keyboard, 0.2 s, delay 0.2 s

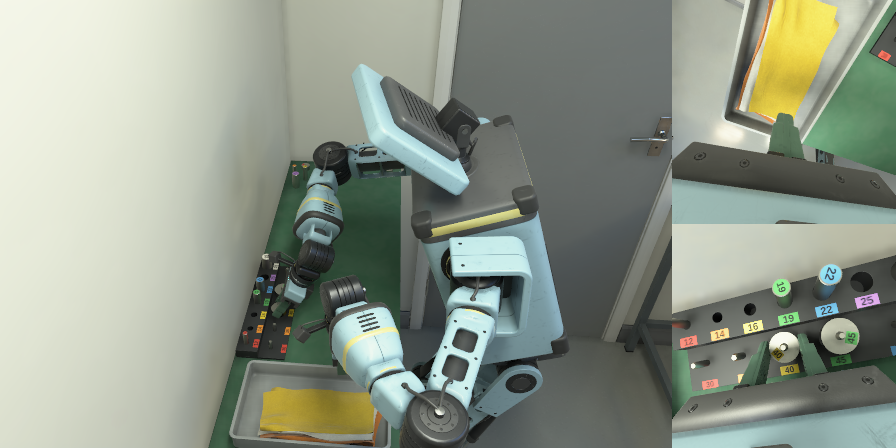R -153 1122 1121, -49 87 4, 9 0 100, 39. L 10 996 815, 0 100 0, -8 0 100, 0. Base. Camera 1148, 0 60 80, 100 0 0

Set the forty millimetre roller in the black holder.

R> z10
